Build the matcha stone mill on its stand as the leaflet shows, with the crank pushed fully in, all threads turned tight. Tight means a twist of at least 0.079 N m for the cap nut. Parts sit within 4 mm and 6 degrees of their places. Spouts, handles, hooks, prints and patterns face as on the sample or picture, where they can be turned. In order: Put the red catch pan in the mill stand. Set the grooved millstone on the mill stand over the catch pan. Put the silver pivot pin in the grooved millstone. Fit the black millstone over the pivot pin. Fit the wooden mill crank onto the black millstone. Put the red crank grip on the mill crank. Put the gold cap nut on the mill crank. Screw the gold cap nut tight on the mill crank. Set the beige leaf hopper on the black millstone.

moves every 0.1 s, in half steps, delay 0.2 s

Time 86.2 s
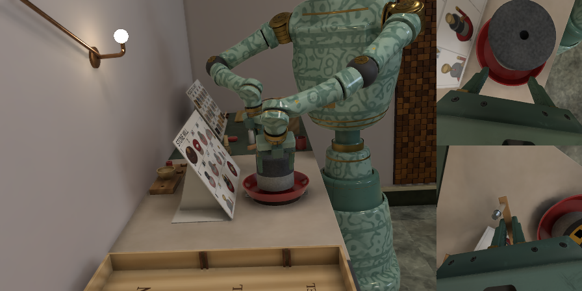C517 R530620629511599507561499421012e494549690 L534618561499591542600500502084e601548558

R521500472500460500500
R521500472500460500500
R519498470498462501500
R519498470498460501500
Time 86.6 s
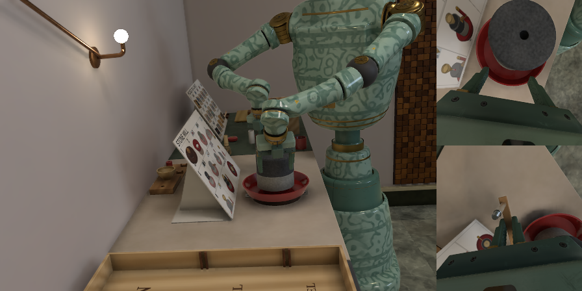C517 R535620623508599510581500442012e496551681 L534618561499591542600500502084e601548558

R521498472500460500500
R521498472500462500500
R518498474500466500500
R514500480500474500500
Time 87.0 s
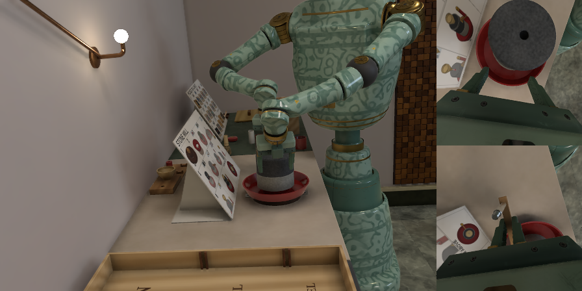C517 R539620617504599512594500467012e498552672 L534618561499591542600500502084e601548558

R510500487500482500500
R505498493
hold
hold
